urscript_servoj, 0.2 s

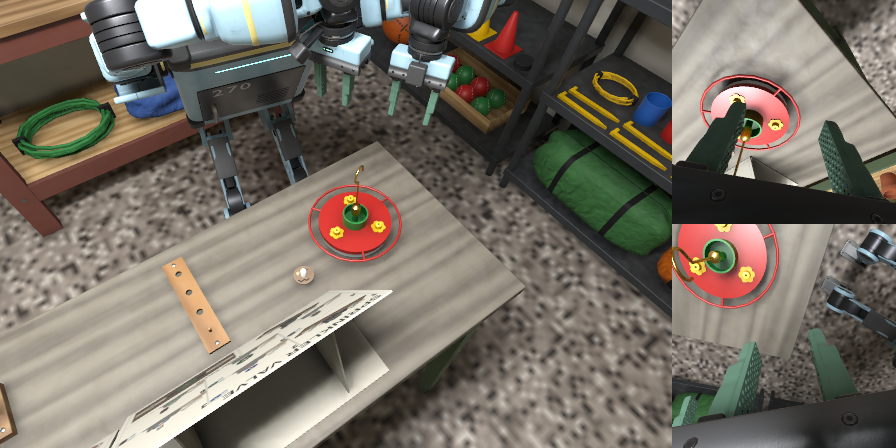R joints 160 -3 -89 79 -52 96 134, 394 93 282, -1 1 -100, -77 -64 0, 40. L joints 149 63 -87 123 -69 91 -162, 426 245 210, 18 -18 -97, 71 70 0, 62. Torso joints 327. Base. Camera 1002 -168 833, -51 23 -83, 39 92 1
servoj([2.7928, -0.0447, -1.5572, 1.3786, -0.9120, 1.6671, 2.3362]) # right
rq_move(161) # right
servoj([2.5949, 1.0972, -1.5173, 2.1492, -1.2113, 1.5916, -2.8321]) # left
rq_move(111) # left
set_torso([0.327])
set_base([0.000, 0.000, 0.0000])

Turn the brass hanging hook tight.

halt
